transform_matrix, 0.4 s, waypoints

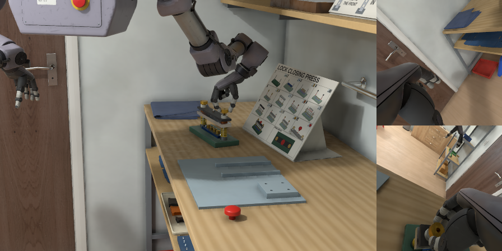R 541 -321 137, 0 0 -100, -12 99 0, 22, tips 15 29 124, 22 66 125, 5 65 125, -12 43 56, -28 40 50. L 320 340 175, 0 0 -100, -100 0 0, 96, tips 15 12 123, 26 -105 124, 5 -106 125, -16 -106 122, -40 -102 103. Base. Camera -1298 -578 589, 94 20 -27, 21 -98 1
right matrix: -0.993 -0.119 -0.003 0.541 -0.119 0.993 -0.003 -0.321 0.003 -0.002 -1.000 0.137; gripper: 0.022; thumb: 0.015 0.029 0.124; index: 0.022 0.066 0.125; middle: 0.005 0.065 0.125; ring: -0.012 0.043 0.056; little: -0.028 0.040 0.050
left matrix: 0.000 -1.000 0.001 0.320 -1.000 0.000 0.001 0.340 -0.001 -0.001 -1.000 0.175; gripper: 0.096; thumb: 0.015 0.012 0.123; index: 0.026 -0.105 0.124; middle: 0.005 -0.106 0.125; ring: -0.016 -0.106 0.122; little: -0.040 -0.102 0.103
base: 0.000 0.000 0.000

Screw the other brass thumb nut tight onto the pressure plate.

right matrix: -0.993 -0.120 -0.002 0.541 -0.120 0.993 -0.003 -0.321 0.003 -0.003 -1.000 0.131; gripper: 0.008; thumb: 0.015 0.045 0.120; index: 0.021 0.057 0.122; middle: 0.005 0.056 0.122
